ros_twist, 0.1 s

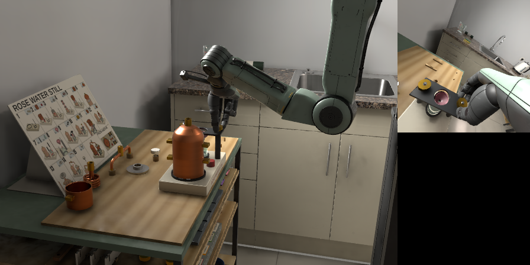R 433 -189 1019, 6 -2 -100, -12 -99 1, 21, tips 18 36 148, 31 76 149, 8 78 150, -13 52 67. Base. Camera 137 1228 1504, 23 -91 -33, -97 -25 1

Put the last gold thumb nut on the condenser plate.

twist: {linear: {x: 0.000, y: 0.000, z: 0.000}, angular: {x: -0.02, y: -0.03, z: -0.34}}
gripper: {position: 0.022}
thumb: {thumb_x: -0.004, thumb_y: -0.015, thumb_z: 0.000}
index: {index_x: 0.000, index_y: 0.011, index_z: 0.000}
middle: {middle_x: 0.000, middle_y: 0.012, middle_z: 0.001}
ring: {ring_x: 0.000, ring_y: 0.000, ring_z: 0.000}
cmd_vel: {linear: {x: 0.000, y: 0.000}, angular: {z: 0.00}}
